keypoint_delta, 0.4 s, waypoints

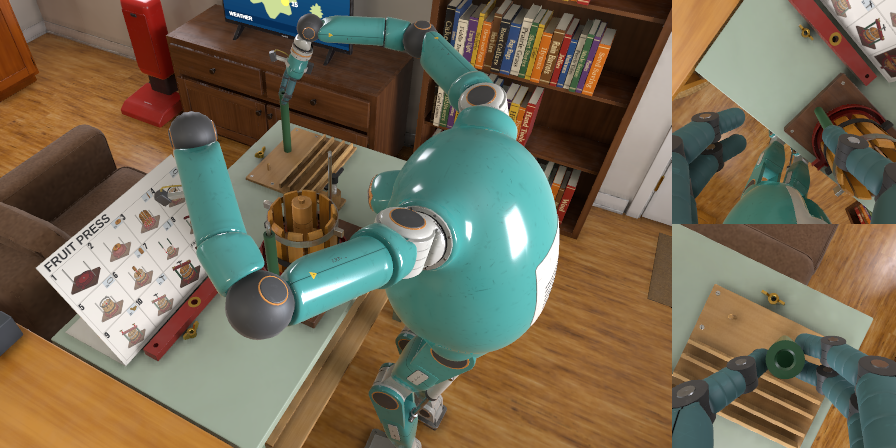R -150 926 1442, -35 94 2, 0 -2 100, 16, tips 0 -17 145, 12 17 146, -12 14 146. L -225 761 714, -1 100 1, -20 -1 98, 60, tips 0 39 145, 12 -38 147, -12 -38 147. Base. Camera 1129, 0 71 70, 100 0 0

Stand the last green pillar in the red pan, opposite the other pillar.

R500482499500499516500499485t500518492i500487494m500484494 L500500500499500504501500495t500499500m500500500 B500500500
